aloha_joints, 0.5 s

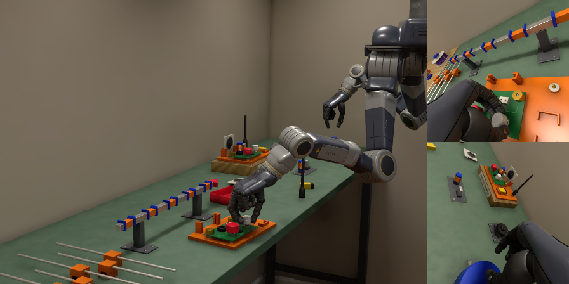R joints 85 45 -55 92 74 -97 -55, 403 -401 138, 0 0 -100, 70 71 0, 17, tips 15 25 124, 15 70 126, 6 43 74, -10 40 66, -21 39 59. L joints 91 30 -31 79 33 -70 -26, 325 644 48, 4 1 -100, -82 -57 -4, 18, tips 16 -29 125, 22 -61 125, 4 -62 124, -11 -43 56, -22 -41 51. Torso joints 621. Base. Camera -279 1996 533, 45 -87 -19, -89 -46 1
[1.594, 0.527, -0.536, 1.380, 0.576, -1.217, -0.455, 0.19, 0.016, -0.029, 0.125, 0.022, -0.061, 0.125, 0.004, -0.062, 0.124, -0.011, -0.043, 0.056, -0.022, -0.041, 0.051, 1.490, 0.788, -0.963, 1.614, 1.285, -1.688, -0.964, 0.17, 0.015, 0.025, 0.124, 0.015, 0.070, 0.126, 0.006, 0.043, 0.074, -0.010, 0.040, 0.066, -0.021, 0.039, 0.059, 0.621, 0.000, 0.000, 0.000]

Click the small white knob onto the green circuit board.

[1.595, 0.525, -0.536, 1.379, 0.577, -1.213, -0.458, 0.36, 0.015, -0.022, 0.124, 0.023, -0.071, 0.125, 0.006, -0.071, 0.125, -0.010, -0.041, 0.064, -0.021, -0.040, 0.057, 1.491, 0.787, -0.963, 1.614, 1.285, -1.689, -0.965, 0.17, 0.015, 0.025, 0.124, 0.015, 0.070, 0.125, 0.006, 0.043, 0.074, -0.010, 0.040, 0.066, -0.021, 0.039, 0.059, 0.621, 0.000, 0.000, 0.000]
